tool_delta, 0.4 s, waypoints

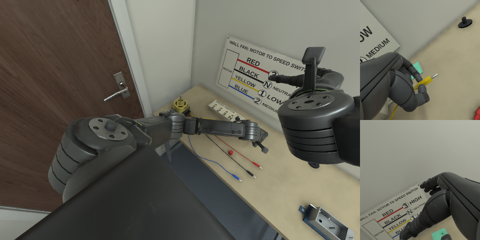R 263 186 273, -1 37 93, 99 -10 5, 81, tips 13 -10 103, 18 89 104, 3 90 105, -11 90 102, -24 88 86. L 377 599 321, 20 98 -6, -81 13 -57, 0, tips 15 -29 90, 16 -46 91, 5 -37 56, -8 -33 50, -18 -33 45. Camera 657, 0 79 61, 100 0 0

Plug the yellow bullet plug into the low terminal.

R500500500 L425482443509451523499t503479486i504519485m500499497r500499498l500500498
